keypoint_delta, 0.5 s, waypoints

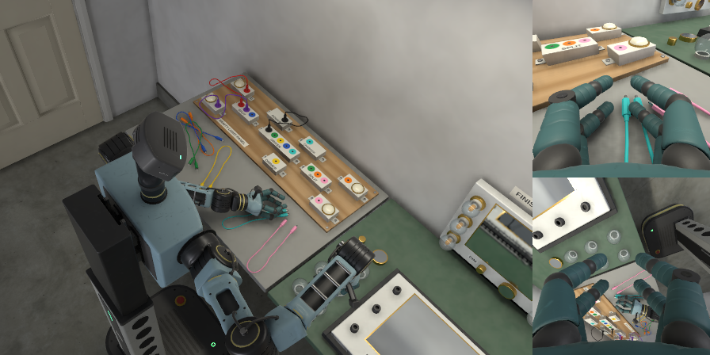R 264 1197 579, -4 99 13, -96 0 -27, 31, tips 19 -24 131, 19 24 131, -19 24 131, -19 -24 131. L 157 1464 1021, 95 26 15, 16 0 -99, 19, tips 19 18 131, 19 -17 131, -19 -17 131, -19 18 131. Base. Camera 1500, 6 79 61, 100 -7 0

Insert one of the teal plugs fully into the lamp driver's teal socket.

R500500500505500501496500499t500500500i500501500m500500500r500500500 L500503499500500505501500496t500500501i500500500m500500500r500501500 B500500500
